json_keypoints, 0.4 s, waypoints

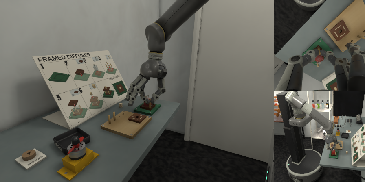R 568 -246 62, 6 10 -99, 52 85 12, 0, tips 0 -13 175, 30 95 176, 0 11 178, -30 95 176. Camera 179 242 306, 66 -68 -31, -73 -69 -2
{"arm": {"points": [560.9, -258.1, 181.4, 563.1, -254.6, 61.0, 573.7, -237.3, 63.4], "thumb": [0.0, -12.9, 175.0], "index": [30.3, 94.7, 176.0], "middle": [0.0, 10.8, 177.8], "ring": [-30.3, 94.8, 175.6]}}

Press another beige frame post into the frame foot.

{"arm": {"points": [560.9, -257.9, 168.3, 563.0, -254.3, 47.9, 573.4, -237.4, 50.3], "thumb": [0.0, 9.6, 163.4], "index": [30.3, 94.6, 176.0], "middle": [0.0, -25.3, 156.8], "ring": [-30.3, 95.2, 175.6]}}
